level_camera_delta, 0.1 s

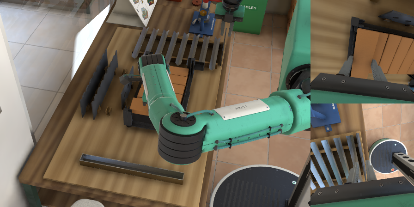R 311 1000 1425, 0 100 1, 98 0 -20, 20. L 15 1012 1005, 4 98 17, 21 -17 96, 50. Base. Camera 1121, 1 71 71, 100 -2 0

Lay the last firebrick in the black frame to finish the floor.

R500500500500500500500 L500522500500500500490 B500500500
